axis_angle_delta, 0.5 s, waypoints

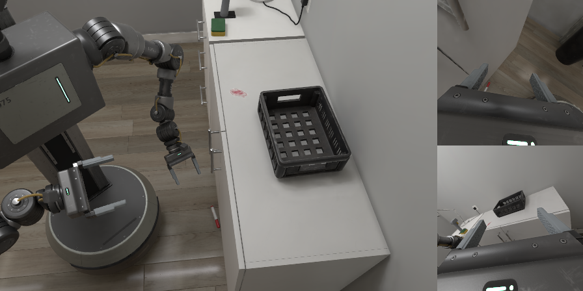R 442 25 1055, 37 93 -7, 89 -37 -25, 110. L 320 328 549, 74 -17 -65, -23 -97 0, 90. Camera 908 -78 1793, -41 40 -82, 70 72 1

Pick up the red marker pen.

right position: 0.0 0.0 0.0
left position: -4.6 6.2 -7.3; rotation: -0.02 -0.03 1.00 10.0
